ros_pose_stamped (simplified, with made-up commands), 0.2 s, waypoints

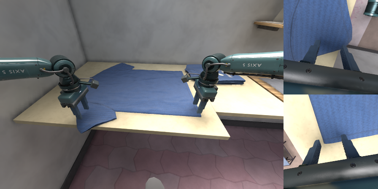R 534 -215 826, -1 -1 -100, 100 1 -1, 50. L 446 297 832, 0 -1 -100, -100 0 0, 49. Base. Head 5 37. Camera 116 8 1189, 80 7 -60, 9 -100 0
right_pose: {position: {x: 0.5339, y: -0.2153, z: 0.8260}, orientation: {x: -0.703, y: -0.711, z: 0.004, w: 0.000}}
right_gripper: {position: 0.0495}
left_pose: {position: {x: 0.4460, y: 0.2973, z: 0.8316}, orientation: {x: 0.707, y: -0.708, z: 0.003, w: 0.002}}
left_gripper: {position: 0.0493}
base: {forward: 0.0000, left: 0.0000, turn_left: 0.000}
head: {pan: 0.093, tilt: 0.640}

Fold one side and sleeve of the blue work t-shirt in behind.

right_pose: {position: {x: 0.5407, y: -0.2181, z: 0.8073}, orientation: {x: -0.701, y: -0.713, z: 0.002, w: -0.001}}
right_gripper: {position: 0.0472}
left_pose: {position: {x: 0.4484, y: 0.2976, z: 0.8134}, orientation: {x: 0.703, y: -0.711, z: 0.001, w: 0.004}}
left_gripper: {position: 0.0478}
base: {forward: 0.0004, left: -0.0005, turn_left: 0.001}
